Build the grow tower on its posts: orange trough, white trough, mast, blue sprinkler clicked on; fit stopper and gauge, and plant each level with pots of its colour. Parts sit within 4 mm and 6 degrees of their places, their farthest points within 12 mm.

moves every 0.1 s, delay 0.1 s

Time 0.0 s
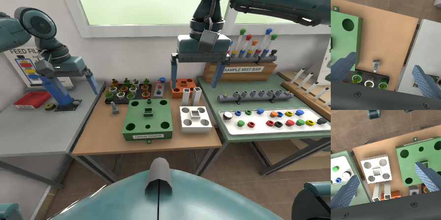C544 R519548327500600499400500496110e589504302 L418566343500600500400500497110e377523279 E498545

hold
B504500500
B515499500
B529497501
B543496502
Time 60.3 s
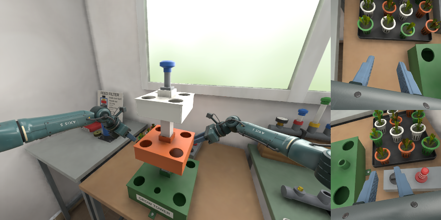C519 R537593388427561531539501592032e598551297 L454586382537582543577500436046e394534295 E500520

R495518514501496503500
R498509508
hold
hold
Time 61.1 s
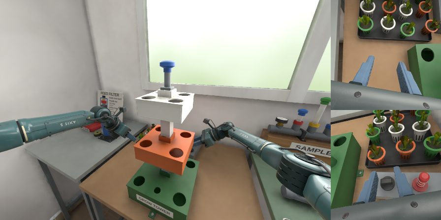C519 R534603393422558525532501595032e583558304 L454586382537582543577500436046e394534295 E500520

R499516499500499500468
R500511500
R500504500
R500502500500500500500
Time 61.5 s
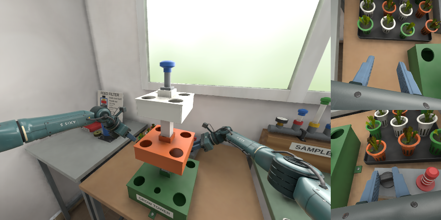C519 R534608392422557524530500595025e578562305 L454586383537582543577500436046e394534295 E500520

hold
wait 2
R500496500
R500490499
R499486498500501500500
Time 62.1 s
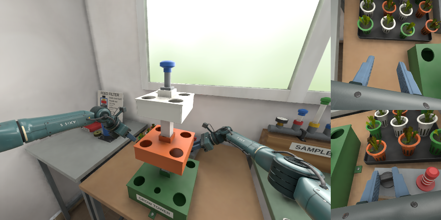C519 R534607392422557524530500595025e579561305 L454586382537582543577500436046e394534295 E500520

R499486495500503500500
R497484486500505500500
R496480478500505500500
R498476469500504500500
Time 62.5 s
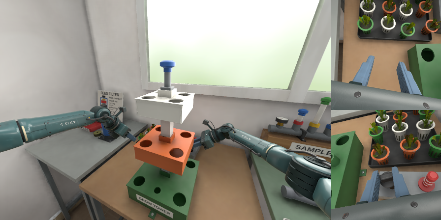C519 R533601389423558528534500594025e590558301 L454586382537582543576500436046e394534295 E500520

R500475459500504501500e544480472
R506477453e543479466
R512480451
R517482452500498500500
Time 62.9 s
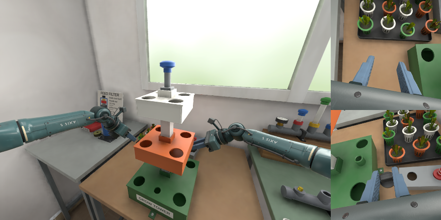C519 R534591373425557533540500592025e609550288 L454586382537582543576500436046e394534295 E500520

R520485452500497500500
R519485452499496500500
R516484451499495500500
R508480451500495499500
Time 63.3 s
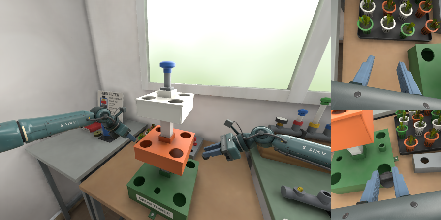C519 R542584352424557531538500592025e622547271 L454586382537582543576500436046e394534295 E500520

R498477452500495499500
R487474456
R476473462
R467472468
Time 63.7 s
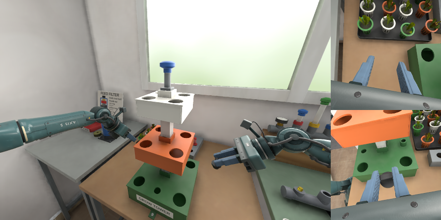C519 R541574331423558527533500594025e629544256 L454586382537582543576500436046e394534295 E500520

R463473472
R460474476500501501500e493486516
R457476479500502501500e489480523
R455477482500504500500e485478530
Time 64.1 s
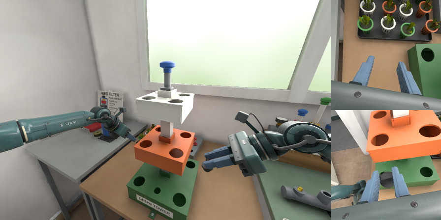C519 R526562319423558527533500594025e627540259 L454586382537582543577500436046e394534295 E500520

R454480484500505500500e479476535
R452484487500507501500e472470538
R451488490499510501500
R456497495499514501500
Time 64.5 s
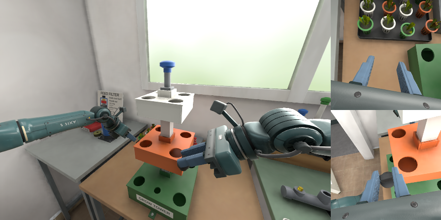C519 R505553312425558533540499592025e618528274 L454586382537582543577500436046e394534295 E500520

R463506501500517500500
R473515506500518501500
R482522510500519501500
R490528513500519501500e463504526
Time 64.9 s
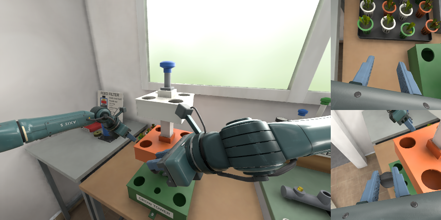C519 R489556311435558549560499580025e599518291 L454586382537582543577500436046e394534295 E500520

R495531515500519501500e466510523
R499533515500519501500e467515521
R502535516500519500500e468518519
R504537517500519500500e470521517
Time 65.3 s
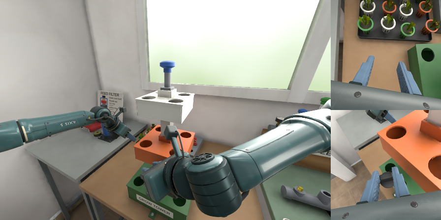C519 R486569317451558565580500560025e584522301 L454586382537582543577500436046e394534295 E500520

R506538517500519500500e471523514
R507537516500518500500e474523511
R507534514500516500500
R506528511500513500500
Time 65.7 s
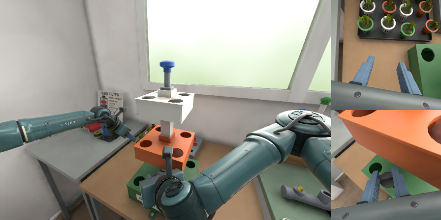C519 R488585325471557577594500535025e571532308 L454586382537582543577500436046e394534295 E500520

R505520509500510500500
R503512505500506500500
hold
R500501500
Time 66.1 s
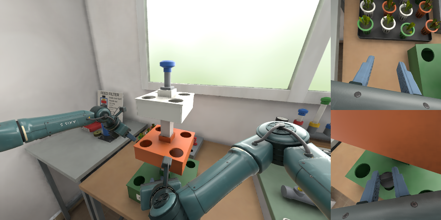C519 R490594329483557580598500520025e566539310 L454586382537582543577500436046e394534295 E500520

hold
hold
R500500500498500500500
R500500500497500499500
R500500501496500499500
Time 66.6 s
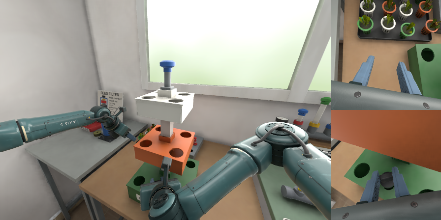C519 R490595329484558580598500520025e566539310 L454586382537582543577500436046e394534295 E500520

R499501501496500499500
R500501500496500499500
R500501500496500499500
R500501501496500499500
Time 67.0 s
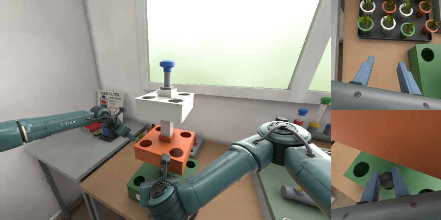C519 R490595329485563576598500520025e567539309 L454586382537582543577500436046e394534295 E500520

R499501500495500499500
R499501500495500499500
R500501501496500499500
R500501501496500499500
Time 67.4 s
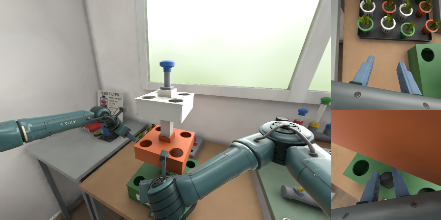C519 R490595329486568571598500520025e568538309 L454586382537582543577500436046e394534295 E500520

R500501501495500499500
R500501501495500499500
R500501501495500499500
R500501500495499499500e500494499
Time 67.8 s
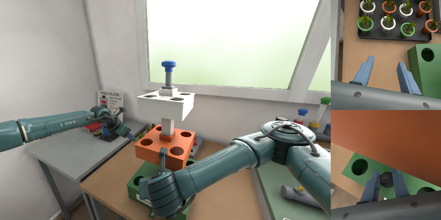C519 R490596329487573567598500519025e568538309 L454586382537582543577500436046e394534295 E500520

R500501500495499498500
R499501501495500498500
R499501501495500499500
R500501500495499499500
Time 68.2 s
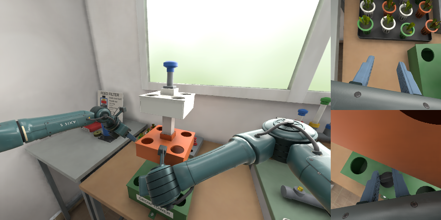C519 R490596329489578562598499519025e568537309 L454586382537582543577500436046e394534295 E500520

R500501500495499499500
R500502502494500499500
R500502502494500498500
R500503502493499498500
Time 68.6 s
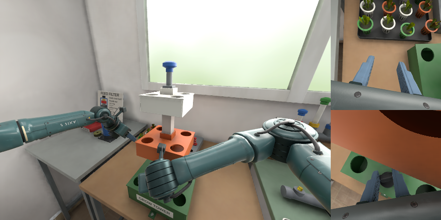C519 R490596329490581558598499519025e568536309 L454586383537582543577500436046e394534295 E500520

R500503503492498499500
R500504504492498499500
R501505504492498498500
R500508505491498499500
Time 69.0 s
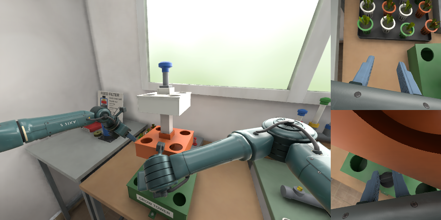C519 R489596329491584554598498518025e567536310 L454586383537582543577500436046e394534295 E500520

R501512505
R501516505492498499500
R501520506
R501522506
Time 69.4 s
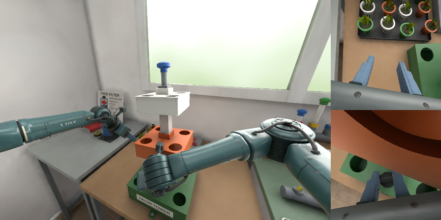C519 R489597329492583555598498518025e566537310 L454586383537582544577500436046e394534296 E500520

R501524506
R501524505
hold
hold
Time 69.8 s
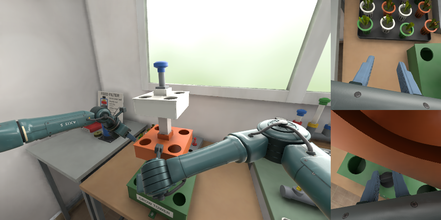C519 R489598331494582557598496517025e565538311 L454586383537582544577500436046e394534296 E500520

hold
R500518503
R501511501
R501509500
R501508501
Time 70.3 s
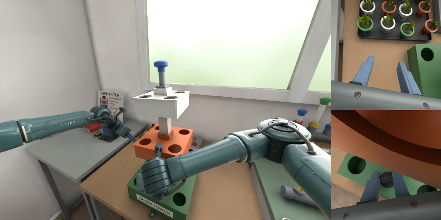C519 R489598330494582557598496517025e565537310 L454586383537582543577500436046e394534295 E500520

hold
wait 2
R501507501490498501500
R500506501492499501500
R500503501496499501500
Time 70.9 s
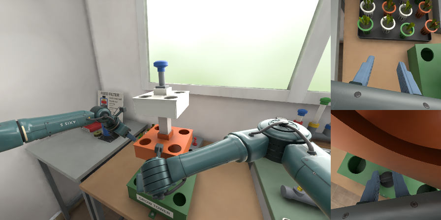C519 R489598330494582556598496517025e565537310 L454586383537582543577500436046e394534295 E500520

R500500500500500501500
R500498500504499502500
R500495500508498503500
R500494500510499504500
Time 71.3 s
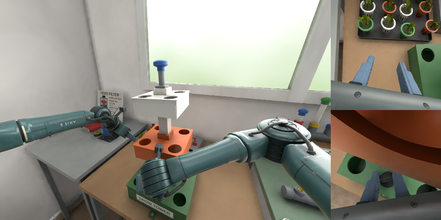C519 R489598329494581558598496517025e565537309 L454586382537582543577500436046e394534295 E500520

R500493500511499504500
R500493500512499504500e500496500
R501497498511499503500
R500499497510499503500
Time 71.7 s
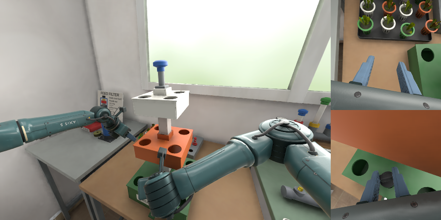C519 R490596329488571570598499519025e566537309 L454586382537582543577500436046e394534295 E500520

R500500497509499503500
R501500498507499502500
R501500499505500501500
hold
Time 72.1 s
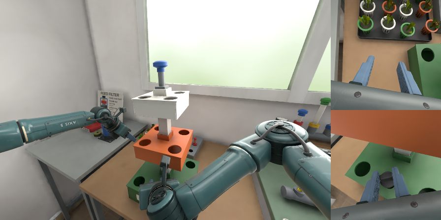C519 R490595328484560578598500520025e565538310 L454587382537582543577500436046e394534295 E500520

hold
hold
R500505499
R500510498
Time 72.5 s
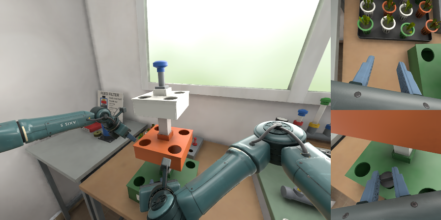C519 R490595328484558580598500520025e565539310 L454587382537582543577500436046e394534295 E500520

R500511499
R500510500
R500513501
R500513502497499499500
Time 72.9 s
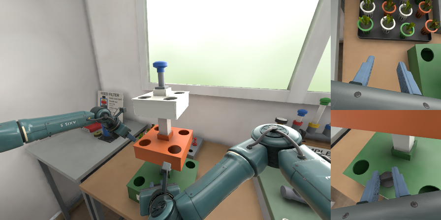C519 R490598328484557580598500520025e564541310 L454586383537582543577500436046e394534295 E500520

R500512503
R500513503497500499500
R500514503
R500514503497500499500
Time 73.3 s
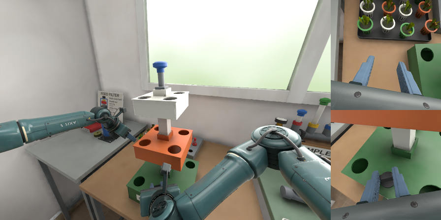C519 R490600328483558580598500520025e564542311 L454586383537582543577500436046e393534295 E500520

hold
R500513503
R500508502498500499500
R500504500499500499500e497498500
R500503500
hold
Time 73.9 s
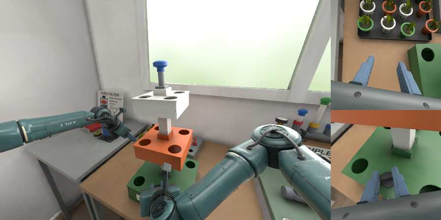C519 R490599328483558580598500520025e564541310 L454586382537582543577500436046e394534295 E500520

hold
hold
R500502500500500500510
R500502500500500500507
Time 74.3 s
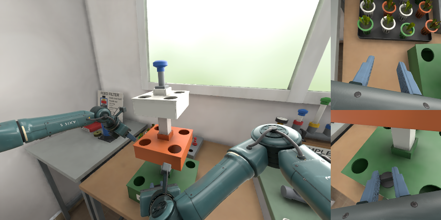C519 R490599328484558580598500520026e564541310 L454586383537582543577500436046e394534295 E500520

R500500501
hold
hold
R500499499
R500495496499499499500
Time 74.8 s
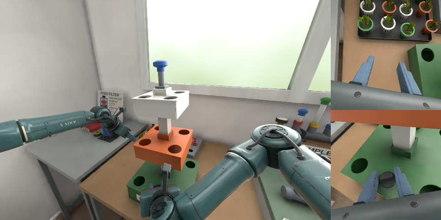C519 R490600328483558580598500520032e564541310 L454586382537582543577500436046e394534295 E500520

R500490491499496499500
R499482486499492499500
R497473483498488500500
R496466481498484499500e522471492
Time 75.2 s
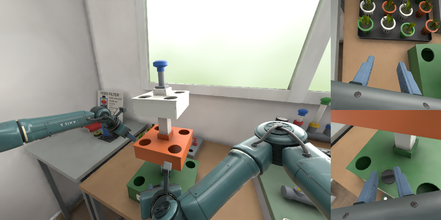C519 R490595324479559578596499526032e566538309 L454586382537582543577500436046e394534295 E500520

R496462481498482499500e525467488
R495459482497482499500
R495457483497482498500
R495454485498482497500
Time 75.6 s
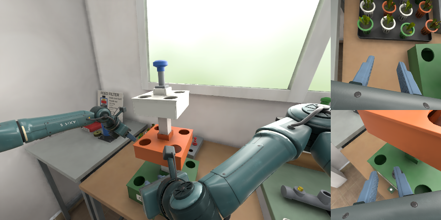C519 R488578316461562568587500550032e577525305 L454586382537582543576500436046e394534295 E500520

R496452488497483497500e525471478
R497450492497486497500e521473478
R498449496497489497536e515478480
R499449501497492497500e508481484
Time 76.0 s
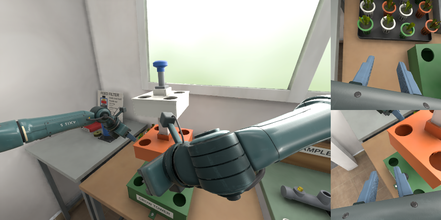C519 R486557311449566554572499570032e587513296 L454586382537582543576500436046e394534295 E500520

R500449505496496496500
R501450509496499496500
R501451512496501496500
R503452516497504495500
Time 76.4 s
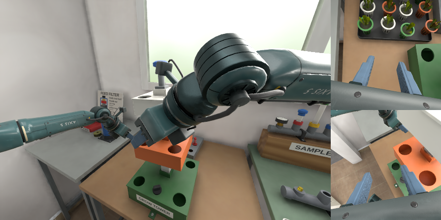C519 R486534313448572547566499575062e589505290 L454586382537582543577500436046e394534295 E500520

R504453519497506495500
R505453522497508496500
R507454524497509497500
R508455526497509497500
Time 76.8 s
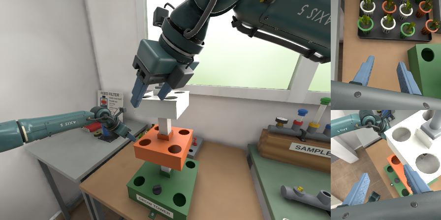C519 R488513321457577547572498569068e581497288 L454586382537582543577500436046e394534295 E500520

R509456528498509497500
R510459531499509498500
R511464535499509499500
R509476538500508499500
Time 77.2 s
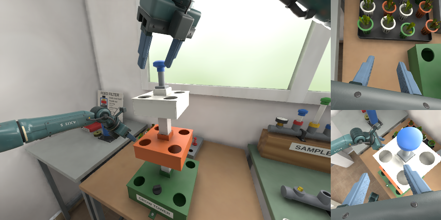C519 R492494333467581548580497559068e570490286 L454586382537582543577500436046e394534295 E500520

R505488538500507499500
R503497532500506499500
R501501523500504499500
R500501512501502500500
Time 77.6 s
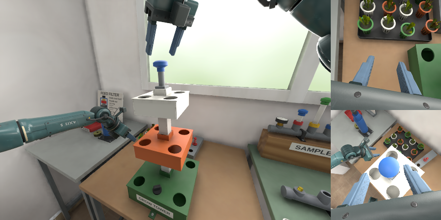C519 R494487348474582550586497551068e557488286 L454586382537582543577500436046e394534295 E500520

R500500504
hold
hold
R498509502
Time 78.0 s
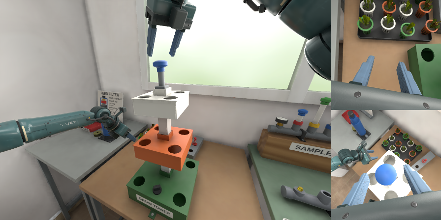C519 R494488351475582551587496549068e555489287 L454586382537582543577500436046e394534295 E500520

R496518503
R497520503500501500500
R499517500500501500460
R500510499500500500460
